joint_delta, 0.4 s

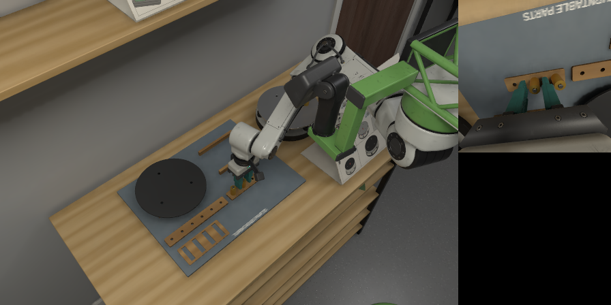R joints 15 90 -123 122 71 -63 102, 682 239 43, 0 0 -100, -17 99 0, 31. Torso joints 508. Base. Camera 53 665 1120, 55 -32 -77, -52 -85 -1

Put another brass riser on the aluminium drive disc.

R500500500500500500500469 B500500500
